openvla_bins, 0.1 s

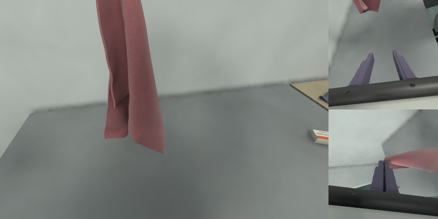R -61 -236 194, -63 22 75, 58 77 26, 3. L -376 160 337, 67 22 71, 30 79 -52, 50. Base. Head -17 40. Camera 739, 0 -76 -64

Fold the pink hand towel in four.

128 128 128 123 129 133 1 129 128 128 129 129 127 101 128 128 128 128 128
